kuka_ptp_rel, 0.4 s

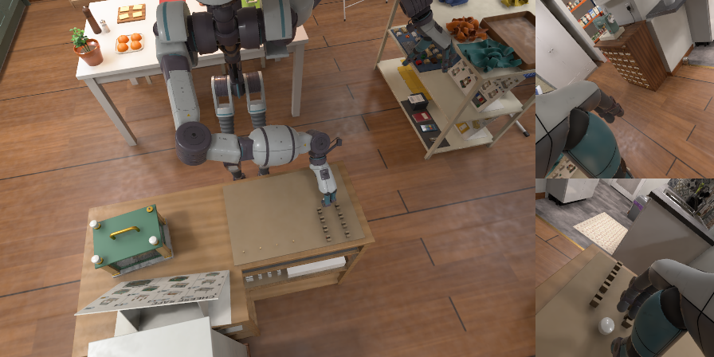R joints 103 -4 -105 94 43 -81 99, 597 314 78, -2 -2 -100, 99 13 -2, 40, tips 21 28 153, 34 87 154, 9 88 155. L joints 88 136 -63 128 74 -72 69, 267 740 409, 0 1 -100, -38 -92 -1, 119, tips 22 14 152, 30 -130 154, 6 -130 154. Torso joints 489. Base. Camera 1173 57 1210, -52 3 -86, 12 99 -4

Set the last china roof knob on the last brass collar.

R: PTP_REL {A1 -2.36, A2 -0.81, A3 2.02, A4 -1.64, A5 -1.88, A6 -0.45, A7 -2.64}
R: GRIP(39.9)
L: PTP_REL {A1 0.05, A2 0.01, A3 -0.07, A4 -0.12, A5 0.04, A6 0.09, A7 -0.12}
